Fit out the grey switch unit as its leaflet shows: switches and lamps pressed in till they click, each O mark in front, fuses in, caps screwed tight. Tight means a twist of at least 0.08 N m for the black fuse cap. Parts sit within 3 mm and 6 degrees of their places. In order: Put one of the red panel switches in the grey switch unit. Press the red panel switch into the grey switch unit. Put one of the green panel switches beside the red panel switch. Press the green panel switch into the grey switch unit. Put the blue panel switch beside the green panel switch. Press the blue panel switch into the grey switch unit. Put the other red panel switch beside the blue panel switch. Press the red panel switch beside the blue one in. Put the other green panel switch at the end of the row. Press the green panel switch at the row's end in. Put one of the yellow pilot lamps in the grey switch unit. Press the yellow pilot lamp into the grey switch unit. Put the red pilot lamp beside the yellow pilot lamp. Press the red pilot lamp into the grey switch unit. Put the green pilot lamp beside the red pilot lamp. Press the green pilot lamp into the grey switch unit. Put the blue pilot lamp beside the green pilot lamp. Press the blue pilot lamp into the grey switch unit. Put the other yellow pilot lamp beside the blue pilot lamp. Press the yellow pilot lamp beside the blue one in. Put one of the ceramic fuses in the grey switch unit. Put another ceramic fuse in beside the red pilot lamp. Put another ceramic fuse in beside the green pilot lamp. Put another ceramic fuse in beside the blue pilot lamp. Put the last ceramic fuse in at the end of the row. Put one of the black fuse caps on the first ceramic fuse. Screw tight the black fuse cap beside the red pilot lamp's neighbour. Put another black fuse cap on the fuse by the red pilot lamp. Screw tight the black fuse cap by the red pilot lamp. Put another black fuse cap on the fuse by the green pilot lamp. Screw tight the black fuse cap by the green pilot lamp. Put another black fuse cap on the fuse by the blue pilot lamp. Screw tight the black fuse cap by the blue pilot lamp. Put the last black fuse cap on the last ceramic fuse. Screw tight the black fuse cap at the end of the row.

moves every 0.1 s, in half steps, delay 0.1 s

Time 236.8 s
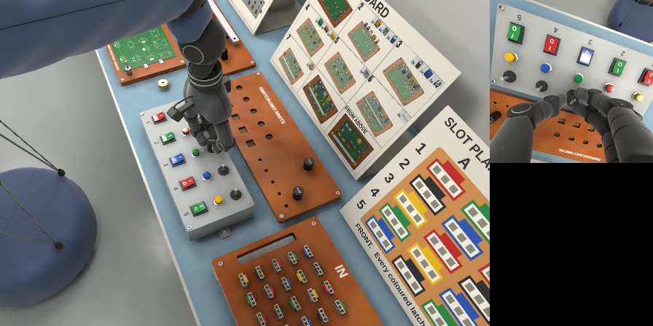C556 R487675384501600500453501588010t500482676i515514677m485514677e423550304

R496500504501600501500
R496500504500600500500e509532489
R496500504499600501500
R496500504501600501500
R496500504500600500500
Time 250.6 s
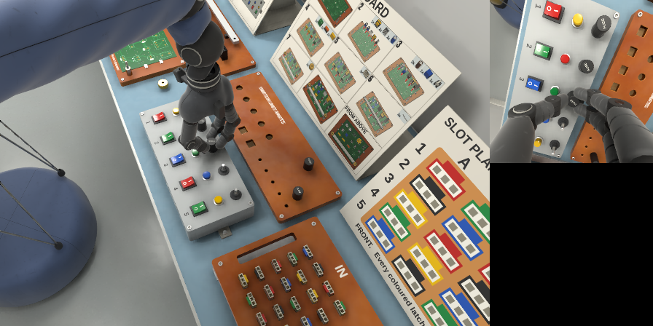C556 R486676384500600500582500557007t500484676i515512677m485515677e423555301

R498494504500570500500t500514494i500495498m500489496
R499492501500540500500t500503499i500501500m500496499
R499492501t500499500i500504501m500499500
Rt500497500i500506501m500499499
Rt500497500i500507501m500500499
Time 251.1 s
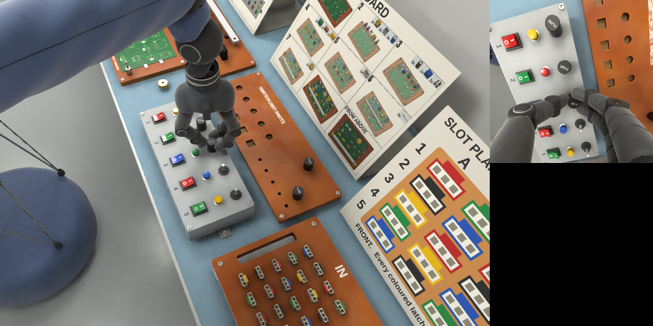C556 R486676385500600500599500511010t500483676i515510676m485520678e424557300

Rt500495500i500509501m500503499
Rt500495500i500510501m500504500
Rt500496500
R497492500m500501500
R497482500t500499500e496490504
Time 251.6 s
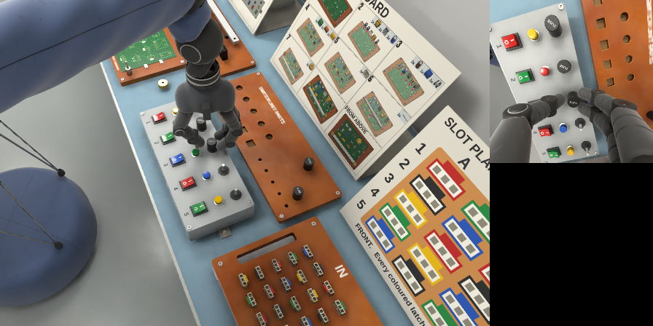C556 R486675385500600500599500511023t500477676i515521677m485523678e424557300

R503472500500498500500e492470512
R523464499500490500500e494458524
R547464493500474500500
R573478489500450500500
R590490484499430499500
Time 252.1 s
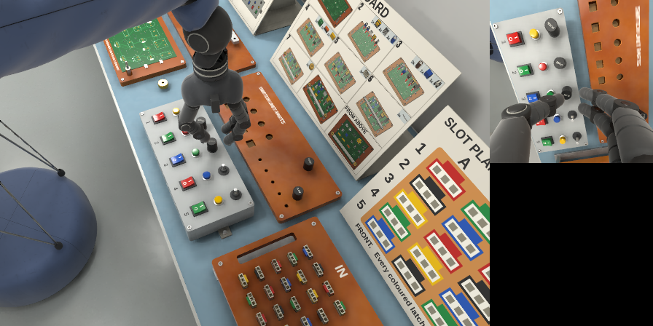C556 R491669384500600500598500520025t500476676i515523678m485523678e423549305

R596494482500420497500
R595492483500418497500
R595492483500416497500
R596494485500416497500
R593500485500420497500e543504566
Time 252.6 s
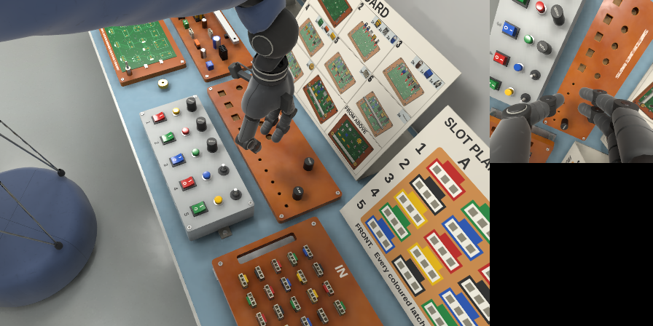C556 R517668380499600500561501579025t500476676i515523678m485523678e430542321

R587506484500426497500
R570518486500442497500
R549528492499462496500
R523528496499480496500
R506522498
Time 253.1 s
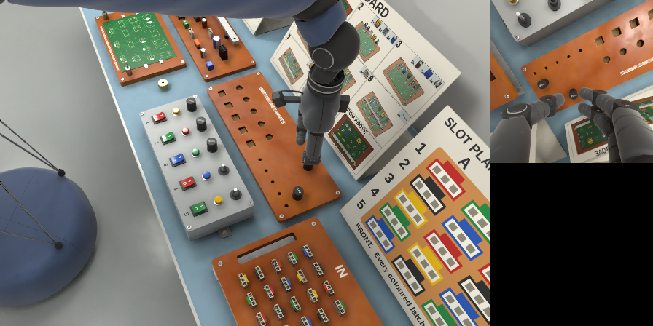C556 R538672377499600500507500600025t500476676i515523678m485523678e439543337

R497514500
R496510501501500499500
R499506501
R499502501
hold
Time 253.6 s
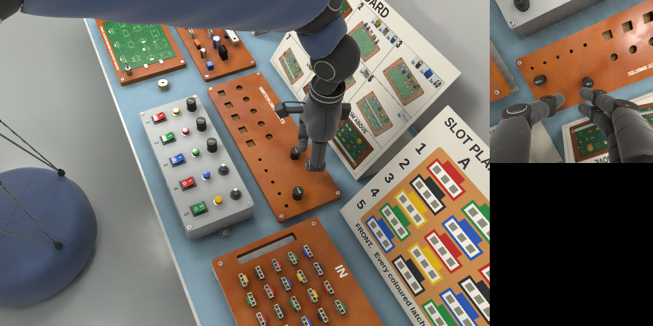C556 R539677376500600500504500600025t500476676i515523678m485523678e441545337

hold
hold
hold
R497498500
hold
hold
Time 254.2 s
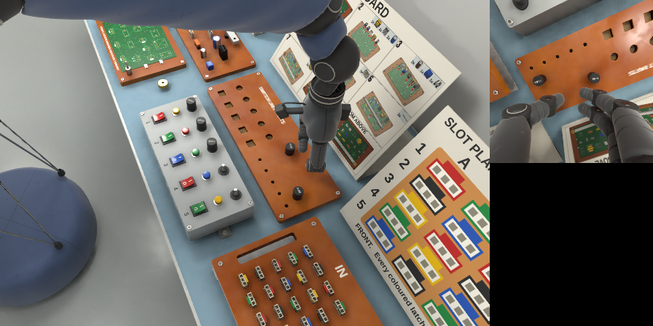C556 R539678376500600500504500600025t500476676i515523678m485523678e441546337

hold
R494494511500486500500
R490496522499468499500
R487496530499442499500
R484496533500422500500
R485494537500410500500
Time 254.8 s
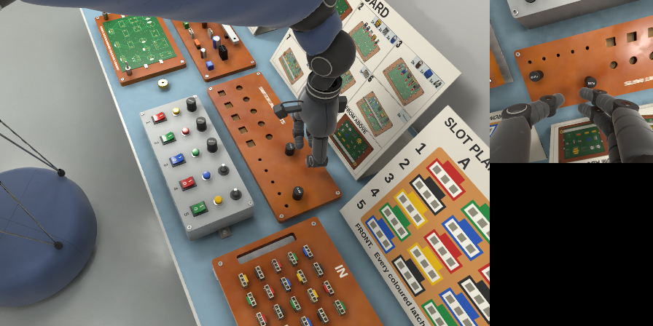C556 R537678381500600500472500596025t500476676i515523678m485523678e440541343

R485494537500408500500
R484494536500408500500e502490533
R485496535501412499500e506506510
R487498528501430499500e512520492
R489496523501452499500e514528485
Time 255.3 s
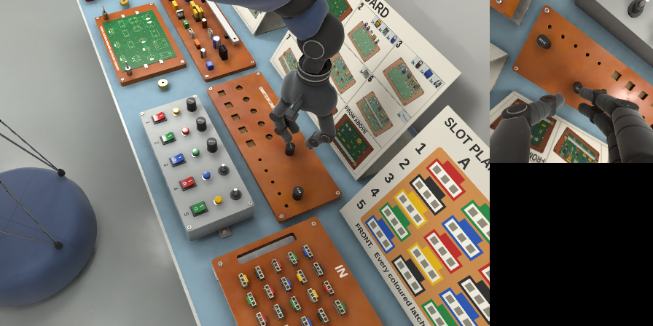C556 R534677390500600500414500551025t500476676i515523678m485523678e440537349

R492498518500474500500e514530485
R493496514e513524491
R495496510e512520495
Re510520494
hold
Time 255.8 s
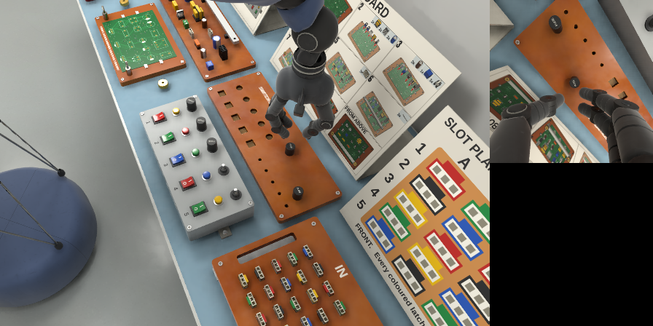C556 R533677394500600500405500530025t500476676i515523678m485523678e441541345

hold
R497496503
hold
hold
hold
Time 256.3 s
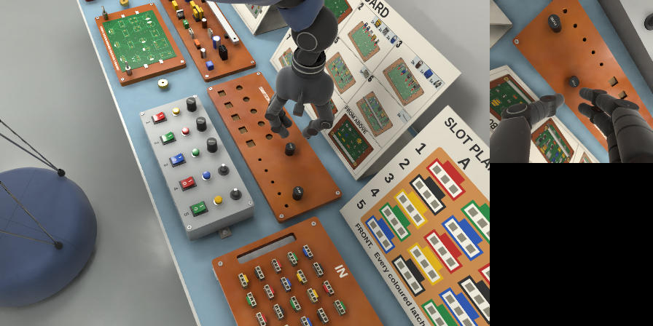C556 R533677394500600500405500530025t500476676i515523678m485523678e442542345

R495496494
R492496488
R490498482
R489500478
R491504478
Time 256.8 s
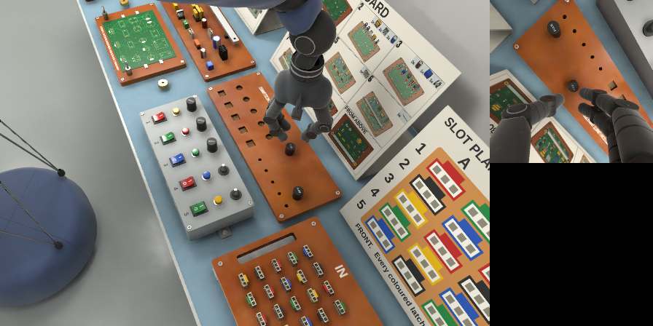C556 R532678391500600500405500530025t500476676i515523678m485523678e441542343

R493508483
R494514490
R495518494
R496516498
R497514500
